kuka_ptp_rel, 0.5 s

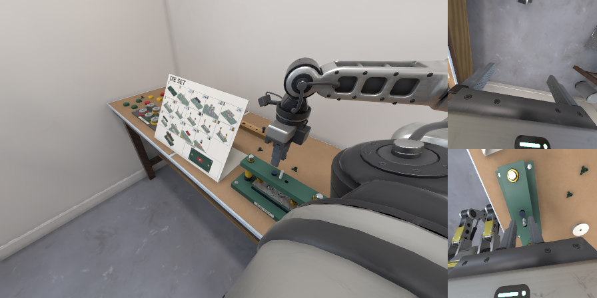R joints 70 115 -68 138 -82 86 24, 222 -399 957, 0 0 -100, 1 -100 0, 24. L joints 133 35 -113 86 124 -97 46, 450 187 1143, 0 0 -100, 0 100 0, 110. Torso joints 383. Base. Head -46 40. Camera 99 -61 1266, 53 -55 -64, -72 -70 0

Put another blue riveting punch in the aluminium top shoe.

R: PTP_REL {A1 0.07, A2 0.44, A3 0.00, A4 0.25, A5 0.10, A6 -0.14, A7 -0.17}
L: PTP_REL {A1 0.26, A2 0.21, A3 0.06, A4 0.44, A5 0.05, A6 -0.01, A7 0.25}
SET_base({forward 37.3, left 0.0, turn_left 0.11})
